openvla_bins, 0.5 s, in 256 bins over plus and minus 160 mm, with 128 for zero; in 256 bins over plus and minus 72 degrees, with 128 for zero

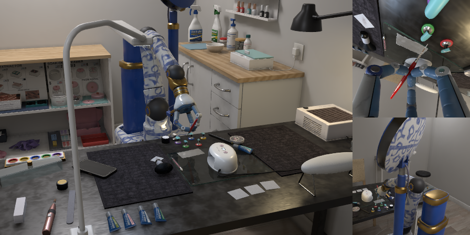R 62 51 1526, 26 90 -35, 94 -15 32, 4, tips 0 -15 132, 6 4 132, -6 4 132. Base. Camera 1418, 0 -94 -35

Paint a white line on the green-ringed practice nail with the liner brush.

128 130 130 126 124 128 0 128 128 128 128 128 128 128 128 128 128 128 128
